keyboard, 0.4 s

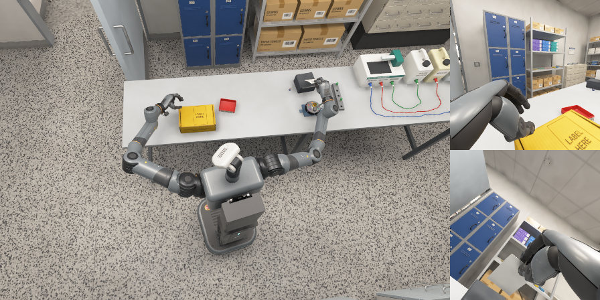R 635 1550 1105, -18 51 84, -10 -86 50, 0, tips 17 39 122, 24 52 124, 6 51 124, -14 43 57. L -225 1575 949, 66 72 19, -8 32 -94, 26, tips 17 -25 124, 25 -68 124, 6 -68 124, -13 -40 67. Base. Camera 2639, 3 93 38, 100 -3 0

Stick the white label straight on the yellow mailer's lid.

R> a84 r6 s23 i1 e1 L> x1
